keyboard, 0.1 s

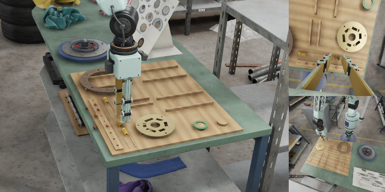R -41 859 1375, 0 100 0, 36 0 -93, 43. Base. Camera 919, 2 50 87, 100 -4 0

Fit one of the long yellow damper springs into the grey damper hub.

> f5
